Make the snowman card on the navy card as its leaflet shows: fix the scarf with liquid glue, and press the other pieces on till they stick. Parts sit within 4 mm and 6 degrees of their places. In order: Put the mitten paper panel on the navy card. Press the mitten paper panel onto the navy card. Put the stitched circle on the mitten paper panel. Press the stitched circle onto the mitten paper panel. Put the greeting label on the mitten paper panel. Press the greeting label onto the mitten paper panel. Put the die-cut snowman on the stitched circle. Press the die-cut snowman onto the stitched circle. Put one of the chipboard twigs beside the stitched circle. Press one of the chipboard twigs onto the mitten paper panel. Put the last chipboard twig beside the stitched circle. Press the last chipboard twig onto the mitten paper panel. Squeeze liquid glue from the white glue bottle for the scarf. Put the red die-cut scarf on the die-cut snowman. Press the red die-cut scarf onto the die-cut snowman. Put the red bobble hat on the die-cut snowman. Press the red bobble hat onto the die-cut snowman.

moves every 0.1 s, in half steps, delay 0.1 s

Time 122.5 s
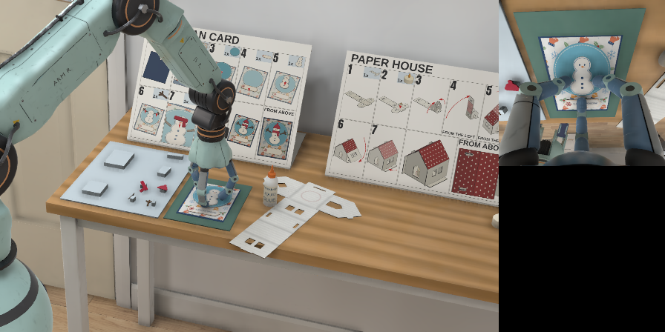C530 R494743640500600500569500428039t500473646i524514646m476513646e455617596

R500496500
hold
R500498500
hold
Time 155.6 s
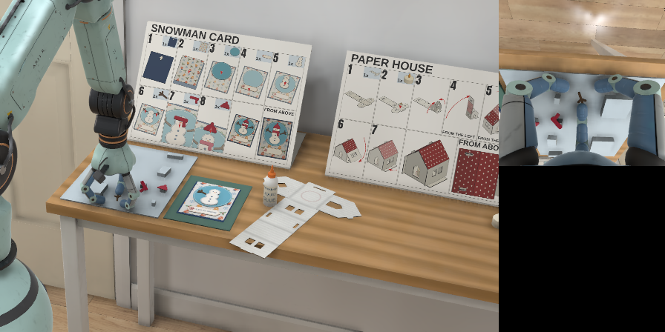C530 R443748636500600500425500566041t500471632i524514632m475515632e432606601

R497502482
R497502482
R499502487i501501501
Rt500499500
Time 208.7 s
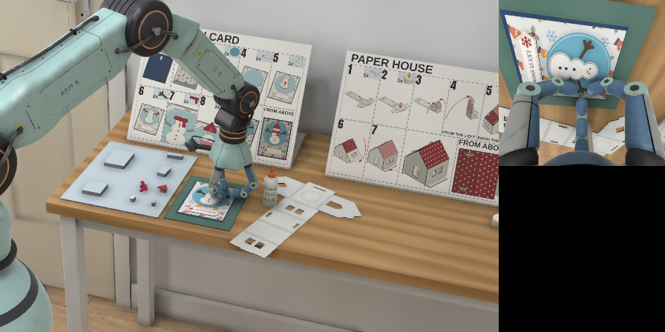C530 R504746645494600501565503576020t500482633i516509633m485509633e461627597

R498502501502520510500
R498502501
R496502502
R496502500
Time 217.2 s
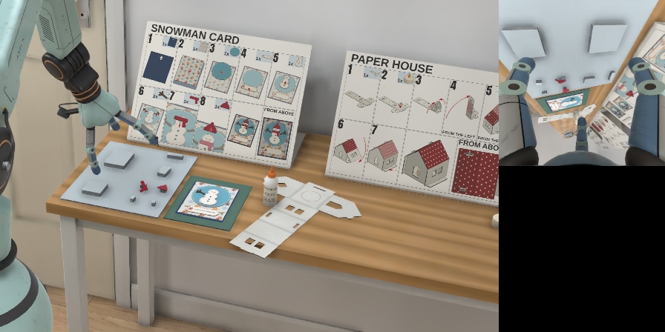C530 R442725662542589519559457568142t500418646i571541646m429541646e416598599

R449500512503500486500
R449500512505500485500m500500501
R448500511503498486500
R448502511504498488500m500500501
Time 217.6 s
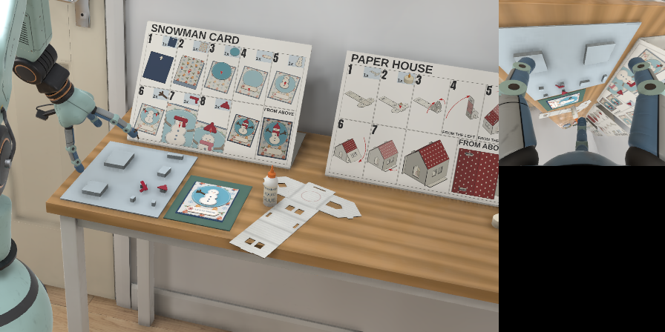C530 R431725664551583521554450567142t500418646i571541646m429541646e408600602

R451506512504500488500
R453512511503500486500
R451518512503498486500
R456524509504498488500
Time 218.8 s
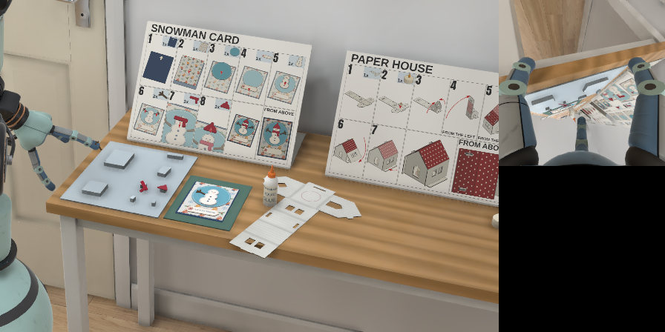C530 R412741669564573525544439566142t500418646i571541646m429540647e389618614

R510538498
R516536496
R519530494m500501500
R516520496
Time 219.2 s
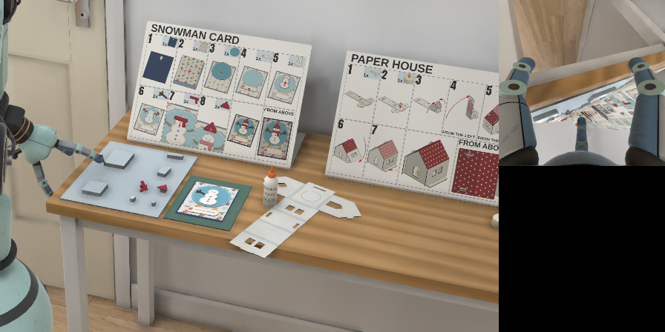C530 R414749669564573525544439566142t500418646i571541646m429540646e390624617

R509512496
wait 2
R500500500
hold
R500502500
R501512502499502498500
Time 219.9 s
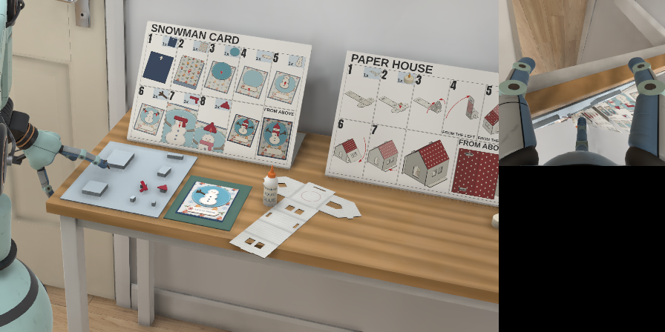C530 R416751668564573525544439566142t500418646i571541646m429541646e391626618

R501524502500502496500m500500501
R501524502500500496500
R500518500
R500510500502500504500
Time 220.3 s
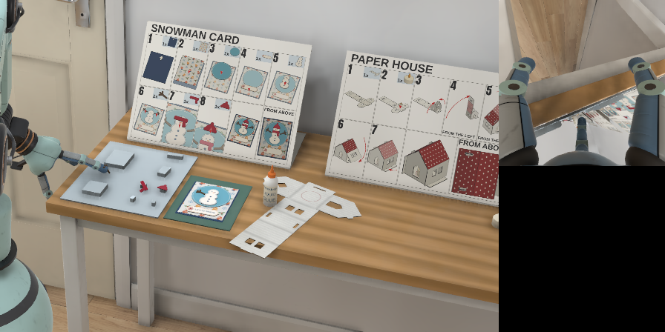C530 R417755668565572524543438565142t500418646i571541646m429541647e390631619

R498502501503500507500
R496492502504500516500
R494484502507500523500
R494480502510500528500
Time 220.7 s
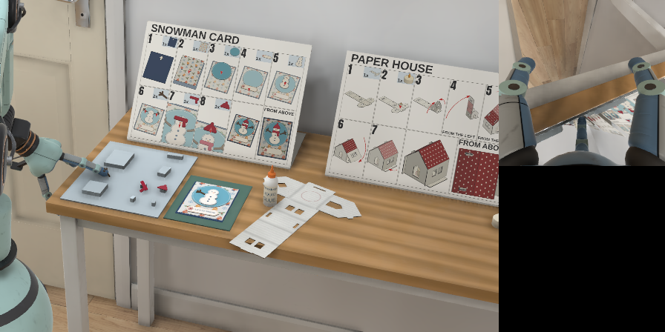C530 R416756669561575526547439564142t500418646i571541646m429541647e392629619

R496478502510500530500m500500499
R496476502510500530500
R498478501510500530500
R498480501509500527500
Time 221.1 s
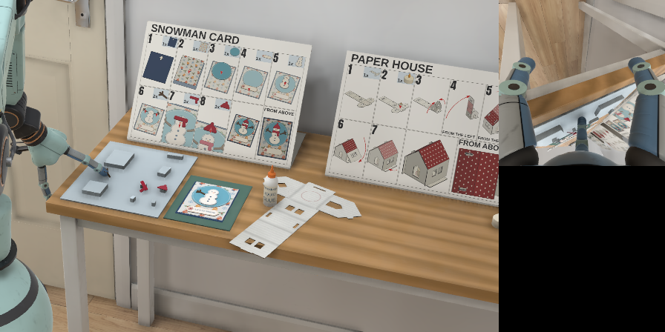C530 R414751669544584532560446559142t500418646i571541646m430541647e398619615

R500484500507500523500
R500492500503500514500
hold
R500500500
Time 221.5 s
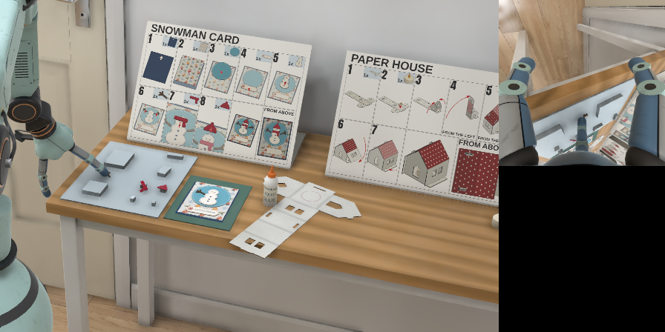C530 R414748669530588537568453556142t500418646i571541646m429541646e404613612

hold
hold
R502490499t500512500i489494500m511493500
R504480498t500513500
R506474500498502505500t500511500i490494500m510494500
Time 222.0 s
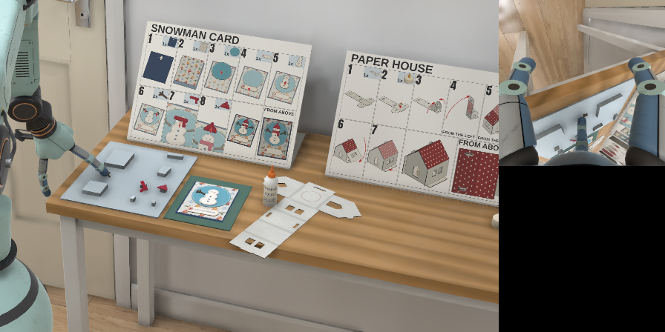C530 R414747669530588537568453556142t500421647i568539647m432540647e404612611

R509474501496504510500t500507500i491495500m510494500
R512470502491508515500t500505500i490494500m510494500
R514470503489512520500t500505500i490494500m510494500
R513476505488512522500t500506500i490494500m510494500
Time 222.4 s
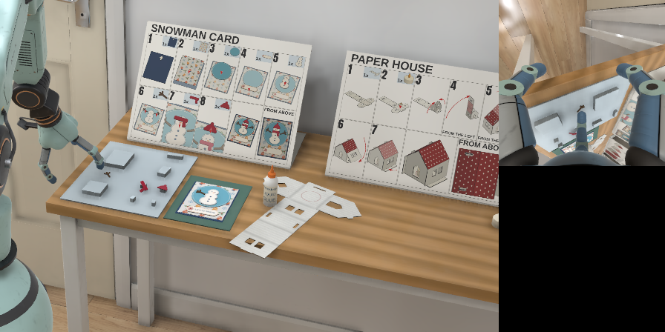C530 R416741669525591533573460555111t500434647i555531647m446531647e407607608

R515484505488510522500t500507500i490494500m510494500
R515490505488510522500t500508500i490494500m510494500
R515492505488512522500t500509499i490494496m510494495
R515492505488512524500t500509500i490494492m511494491
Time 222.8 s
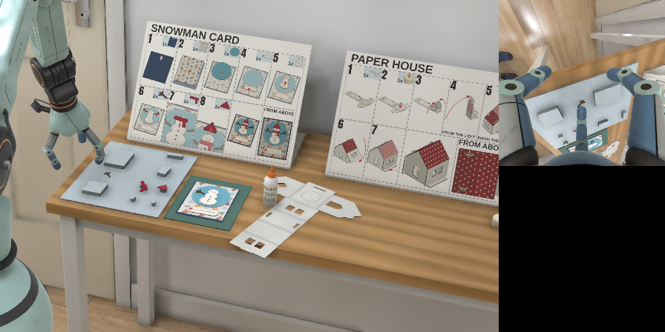C530 R418737670512597523583478551088t500442647i543524647m458524647e413605606

R514492503488510524500t500509500i489494488m512494487
R514494503488510524500t500511496i491495489m504498494
R512494504489510522500t500512492i496498494m503498494
R512496502493508516500t500512489i498499497m502499497
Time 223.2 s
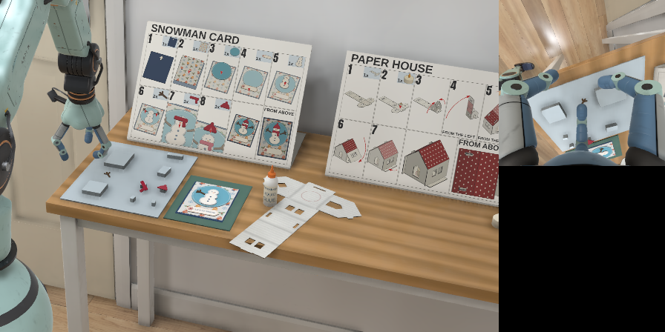C530 R421735670496599515589497545059t500454646i529516635m471517635e419606606

R511498500496504510500t500510492m501499499
R510500498496502506500t500506499i495498498m504498498
R509502496498502505500t500497503i499500500m501500500
R509502496499502503500t500499499i501500500
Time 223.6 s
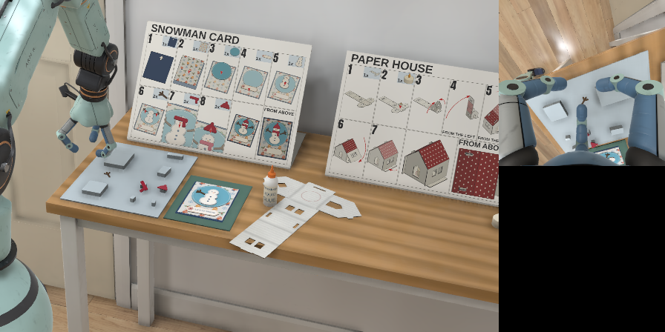C530 R423735670487599511591507541047t500468636i526515632m473516633e422608606

R508500494t500501497i501500501m501500500
R508500494t500504497i497498499m504498498
R507502497t500502497i501501500m499500500
R507502497i501501500
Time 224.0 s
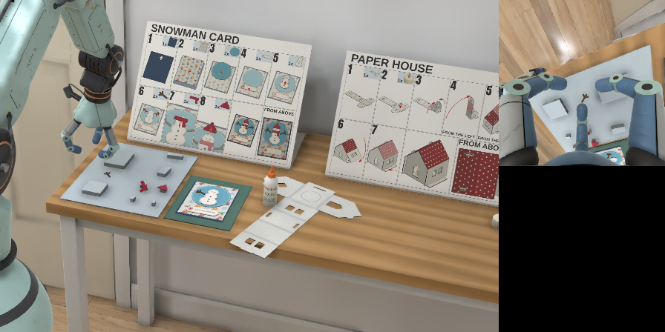C530 R425735669486599511591508540044t500468635i526515632m475515632e424608606

R508500494
R507500495
R505502496
R505502496
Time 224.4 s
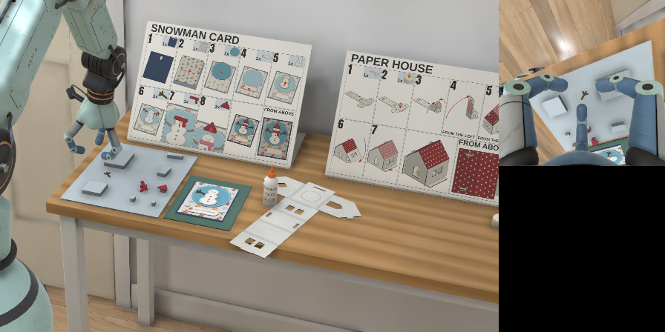C530 R427735668486598511591508540046t500469633i526515632m473515632e424608605

R507502495
hold
R506502498
R506508498
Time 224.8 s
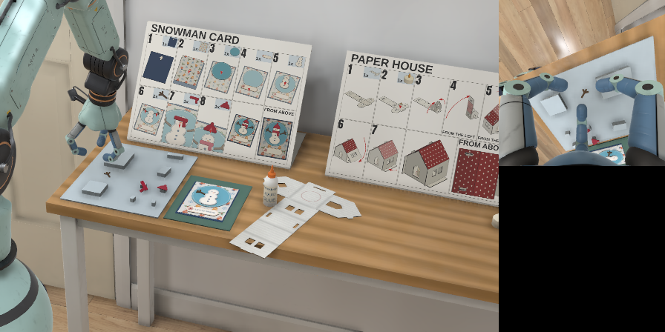C530 R428735668486599510591508540046t500469633i526515632m473515632e425608605

R505514496
R503516497
R503516497
R504516498
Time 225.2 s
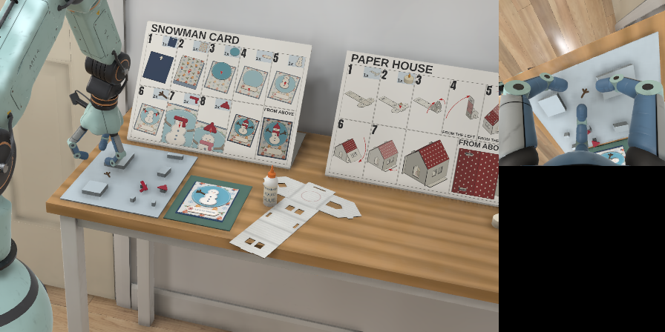C530 R429738667486599510591508540046t500469633i526515632m473515632e426609606

R504516498
R502518499
R500516500
R500508500
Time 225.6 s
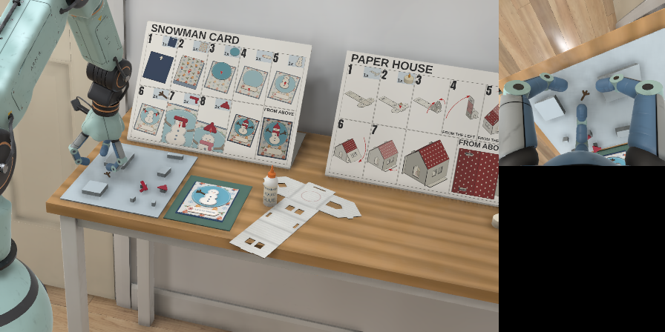C530 R430742666486599510591508540046t500469633i526515632m473515632e426611607

hold
hold
hold
hold
R497506503502500504500
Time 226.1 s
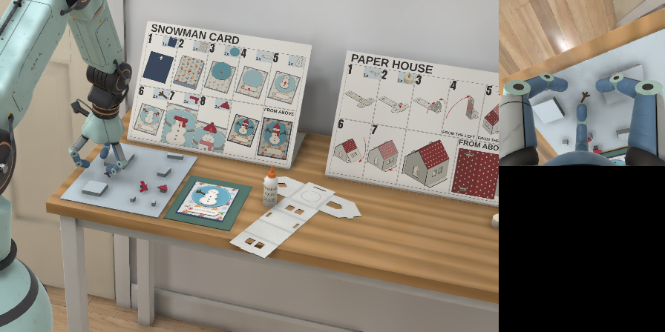C530 R430743666486599510591508540046t500469633i526515632m473515632e427612608

R497512508505500507500
R498512505
R498510501
R498508501
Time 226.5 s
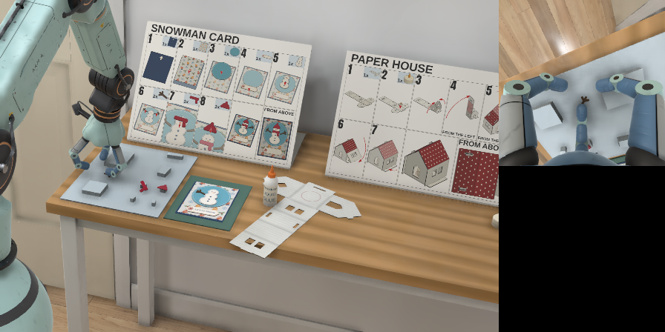C530 R429745667484598512591510541046t500469633i526515632m473515632e427614608

R500506500
R500504500
R500504500
R500504500
Ri501500501
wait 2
Ri501501501m499501501
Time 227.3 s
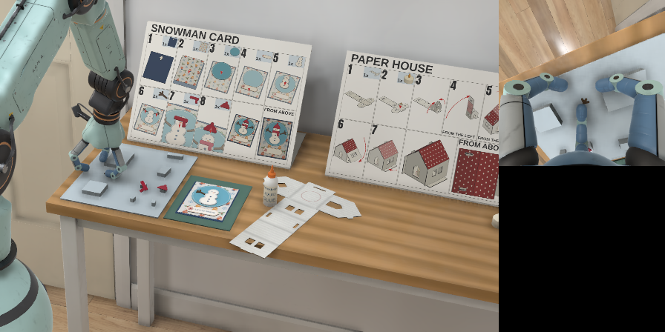C530 R429746667484598513591510540045t500469633i527515632m474515632e427615609

hold
Rm499502502
hold
Ri501501502
R500500500
R500496500
R500492500
R500488500i501501500
R500486500i500500499m500499499
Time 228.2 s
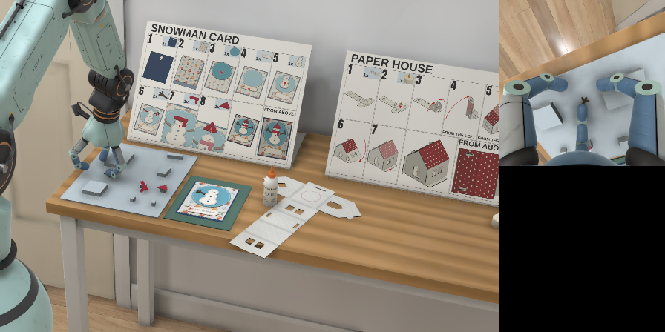C530 R429745667484598513591510540047t500469633i527516634m473517634e427614609

R500490500
R500494500
hold
hold
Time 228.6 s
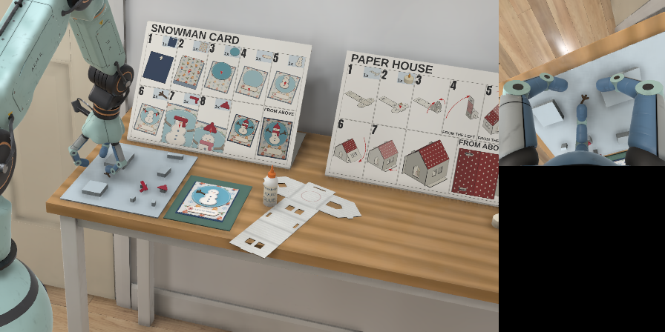C530 R429743667484598513591510540046t500469633i527516633m473516633e427612608

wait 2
R500498500t500510500i490494500m511494500
R500496500500498500500i489494500
R500494500502482499500t500510500i489494500m510494500
R500494500503464497500t500504500i495497500
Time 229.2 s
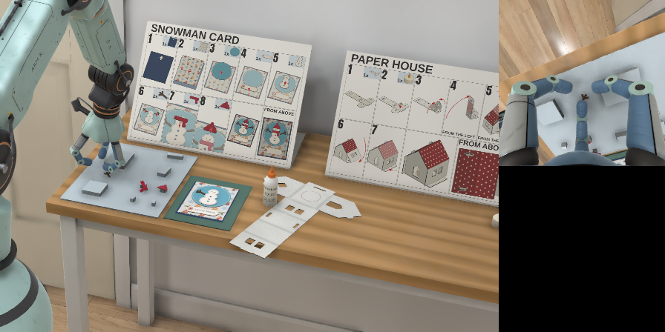C530 R429742667483598512590510543028t500477633i519511633m481511633e427612607

R501496502505442496500t500502500i497498500
R501496502505426496500t500502500
R503494501506418493500t500499499i498499499m502499499
R502496499506418493500t500501498i496498497m504498497
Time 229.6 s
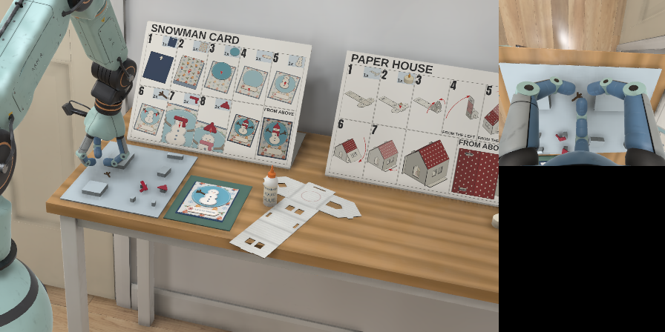C530 R429741667482598508561505579020t500481633i515509633m485509633e427613608

R502496499506416493500t500502500i500500499m501500500
R503496501506418493500m499501501
R503496501507418495500i502501501
R504498498507418495500
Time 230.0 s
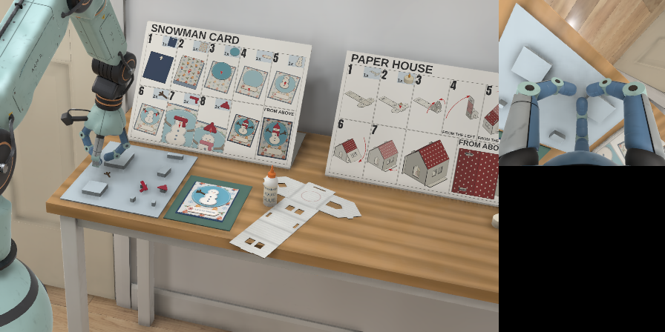C530 R430740667484599501501499600017t500483632i514508632m486508632e427614609

R504498500506418493500
R504498500506418493500
R504500498506416493500
R504500498506416493500
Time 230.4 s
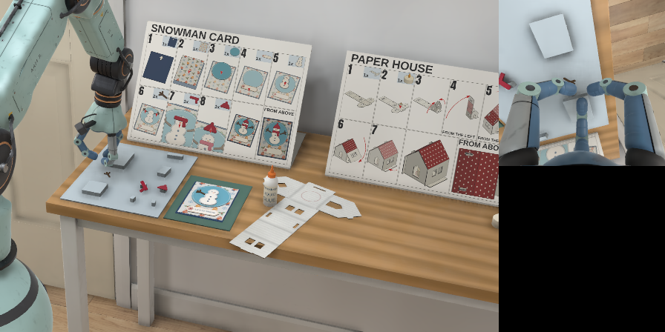C530 R431740667489599497441496581018t500483633i515509632m485509633e426615610

R504500498506418493500
R504502498507418495500
R504502498507418495500
R504502498508418492500
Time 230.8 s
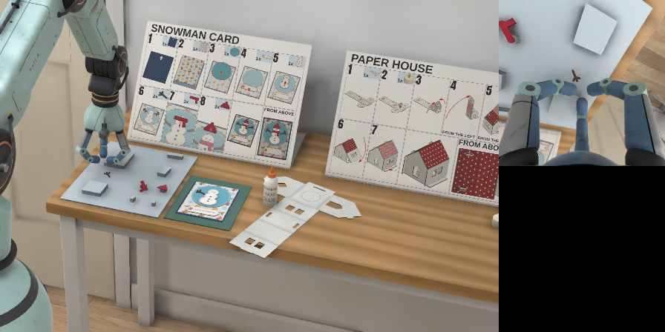C530 R432740667495600497405496530018t500483633i515509632m485509633e424614610

R504502498506432493500
R504502498505450496500
R502504499503468497500
R501506502502484499500
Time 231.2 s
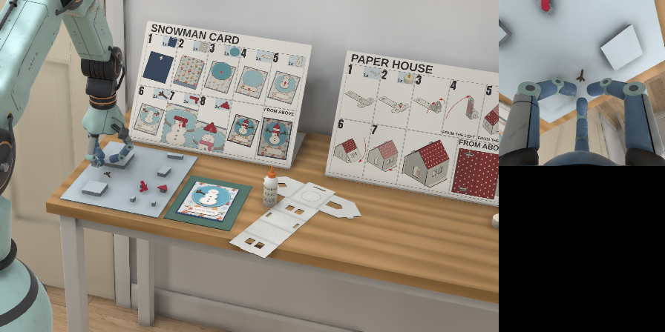C530 R433740666500600500401500484018t500483633i515509632m485509633e423613609

R500504500500494500500
hold
hold
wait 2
R504512494
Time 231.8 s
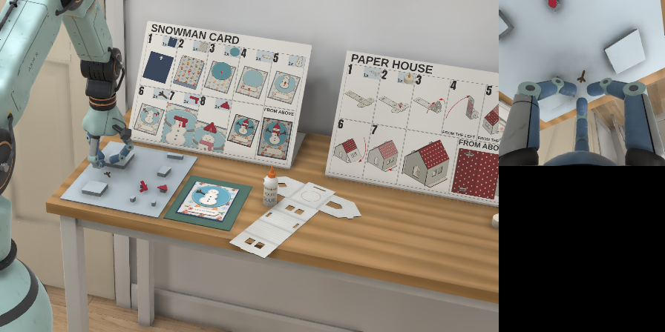C530 R433741666500600500402500479018t500483633i515509632m485509633e423613609

R507524491
R506530493
R503530497
R501522497
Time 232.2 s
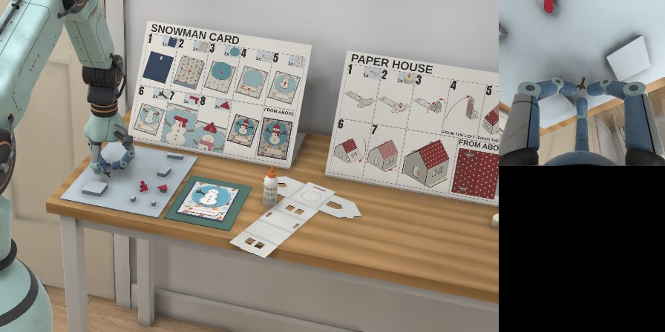C530 R434745665500600500402500479018t500483633i515509632m485509633e424615610

R500512500
hold
hold
Rt500505501i496498501m504497501
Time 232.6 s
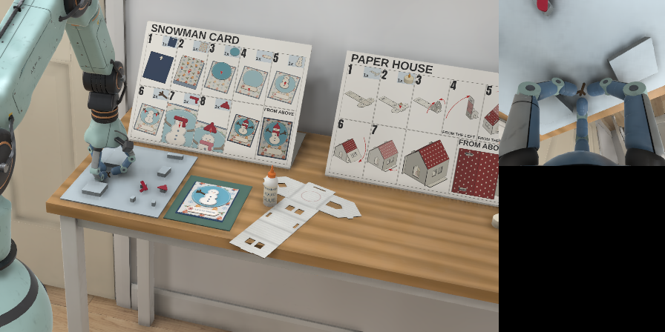C530 R434748665500600500402500479018t500483632i515509632m485509632e425617611

Rm504497500
hold
Rt500504500i496497500m504497500
R499506498t500499500i496497500m504498500
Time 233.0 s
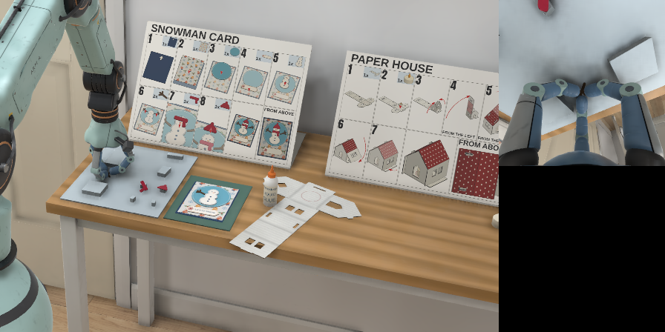C530 R434748665500600500402500479009t500488633i510506633m489506633e425617611

Rt500499500i500499500m501500500
Rt500502498i498498497m503498497
Rt500504497i496498496m505498496
R499506498500502500500t500504498i496498497m505498497
R499504498500510500500
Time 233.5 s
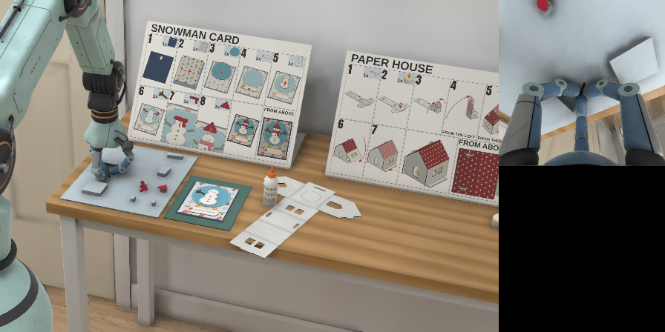C530 R434748665500600500402500479008t500487632i510506632m489506632e424617611

R499504498498518501500
R499504498498522501500i498497499
R499502498500522500500
R501500497500514500500
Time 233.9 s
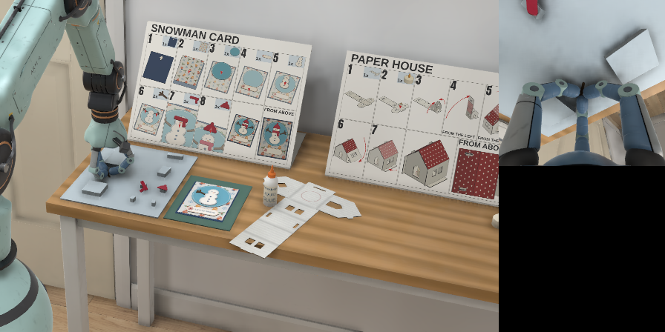C530 R434748665500600500400500491007t500488632i509506631m490507632e425617611

R501498497
hold
R499498498i497498498m503496497
hold
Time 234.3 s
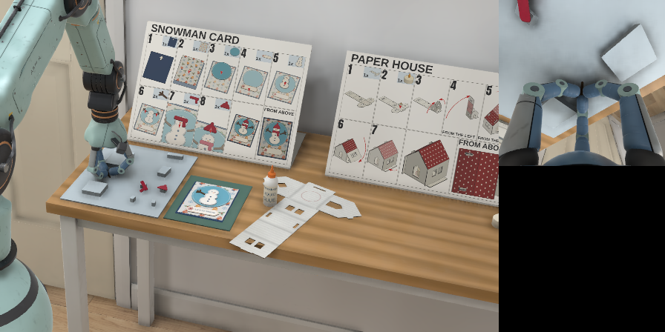C530 R434748665500600500400500497007t500488632i509505632m490507632e425617611

hold
R500490500
R504480498500502500500
R516470496500518500500i498498498m503497498
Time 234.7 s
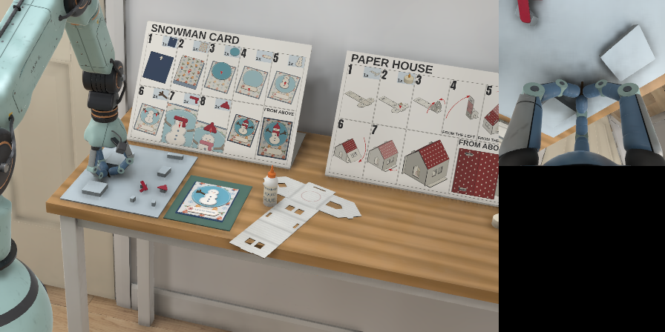C530 R434747665500600500400500497007t500488632i509505632m490506632e424616611

R534466493500536500500
R567476483498556501500
R596492476498574501500
R612502473500580500500
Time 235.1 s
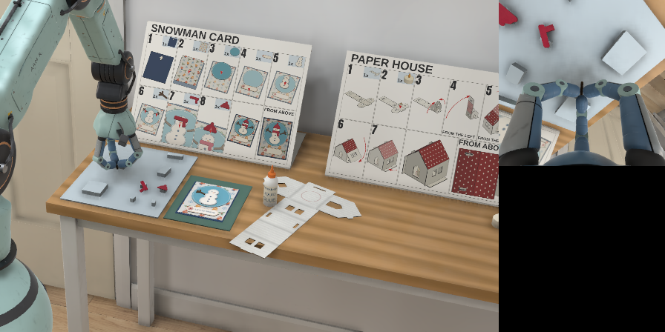C530 R442741662500600500403500524007t500488632i509505632m490506632e428612607

R620504470500582500500
R625504468500584500500m502497498
R623504469500582500500
R623504469499582498500
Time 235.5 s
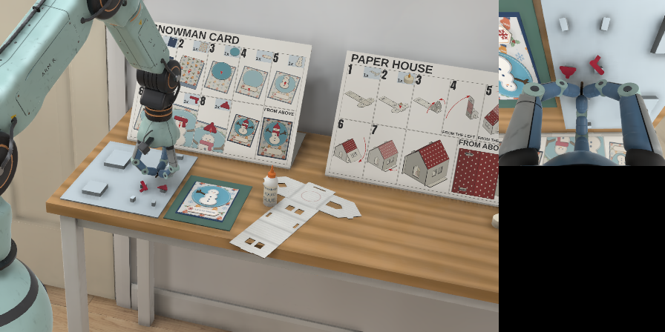C530 R468741656499600500435499576007t500488632i509505632m490506632e441614603

R620504470499580498500
R604504474500580500500
R586504477500578500500
R565508484499566498500
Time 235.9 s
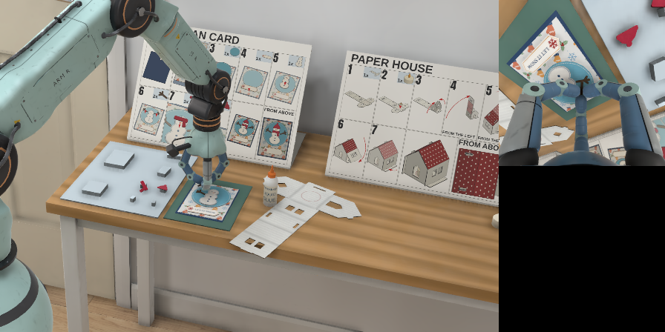C530 R494742649499600500493500600007t500488632i510505632m489505632e454620599

R541512490499552498500
R520512496501532497500
R506510498502516499500
Rt500502499i499499499m502499499
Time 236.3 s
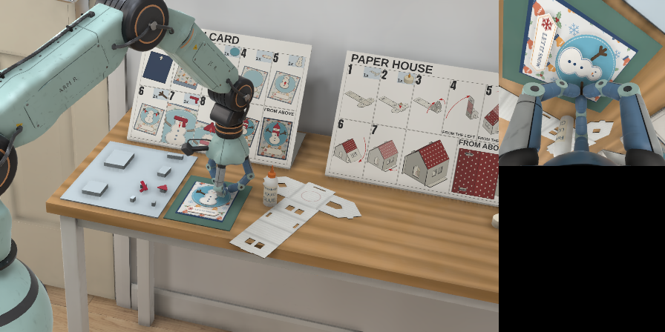C530 R504744646500600500532500595007t500488632i510505632m489505632e459625597

R500502500
hold
hold
hold
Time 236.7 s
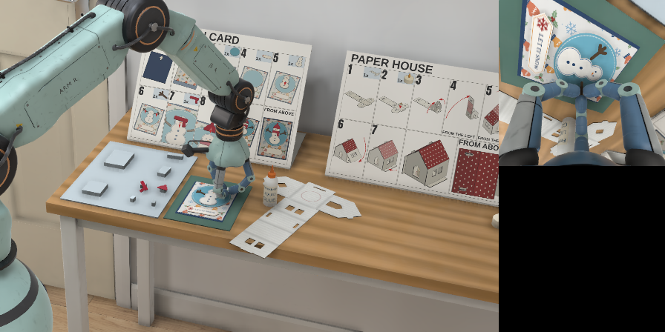C530 R504745646500600501535500594007t500488632i510505632m489505632e459625597

R500506500499496498500
R500510500499492498500
R498510501500494500500
R500508500t500501499m502499499
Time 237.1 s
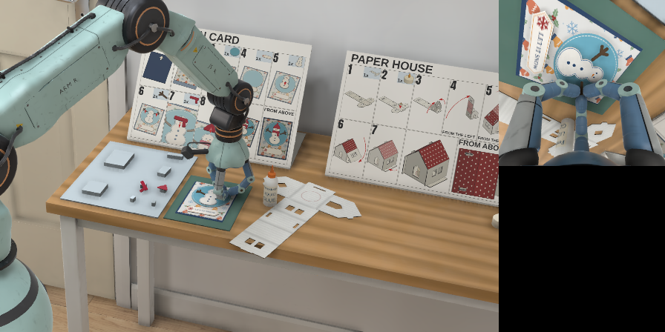C530 R504746646500600500532500595007t500488632i510505632m489505632e459626598

Ri499500500m501500500
Rt500499500i501501500m499501500
Rt500496500i503502500m497502500
hold
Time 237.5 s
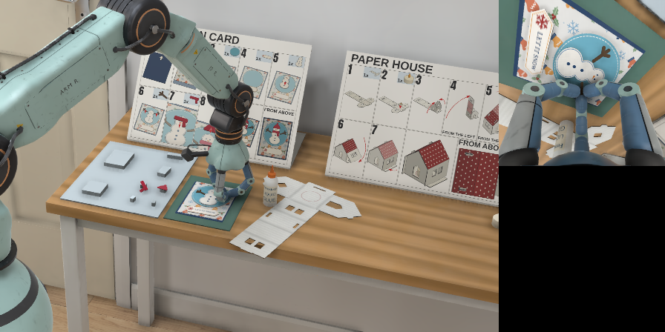C530 R504747646500600500531500595007t500488632i510506632m489505633e459627598

Ri503502500
hold
Rm499501500
hold
R500498500
hold
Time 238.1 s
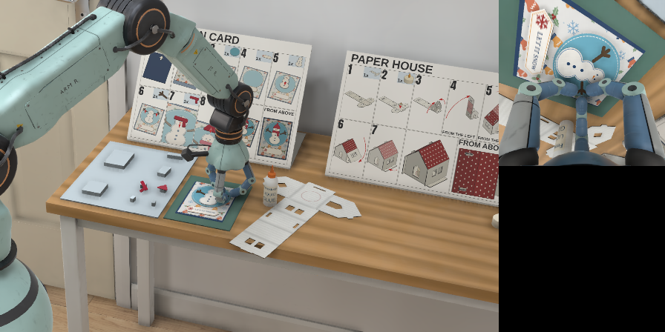C530 R504747646500600500531500595015t500484632i514508632m486507633e459627598

R500496500
R500494500
R500494500
R500494500
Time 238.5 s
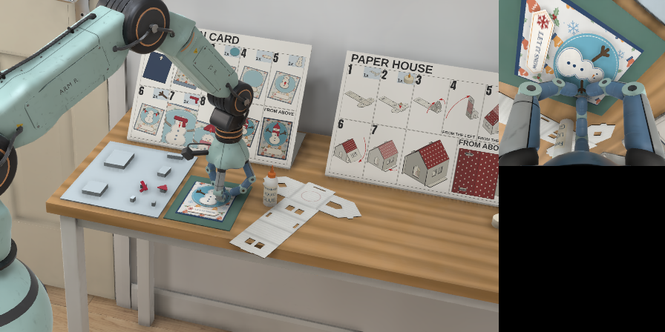C530 R504746646500600500531500595016t500484632i514508632m486508633e459626598

hold
hold
hold
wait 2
R499500507512498497500
